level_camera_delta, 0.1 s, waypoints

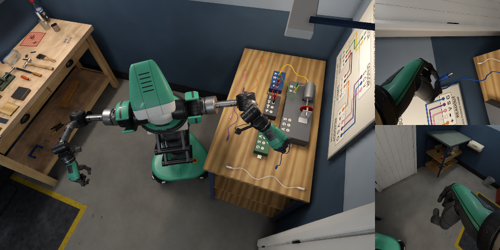R -652 1116 353, 35 94 3, 1 3 -100, 10, tips 18 29 107, 17 65 108, 6 44 74, -10 40 66, -22 39 59. L 317 923 413, 71 68 17, -23 -1 97, 0, tips 17 -38 107, 19 -54 109, 7 -45 62, -10 -43 56, -22 -42 51. Base. Camera 1347, -10 86 50, 99 11 0

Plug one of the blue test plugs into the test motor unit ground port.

R500500500500500500501t500500501i500500500m500500500r500500499l501500500 L501500500500499500501t501495497i501505497m500500501r500501500l500500500 B500500500
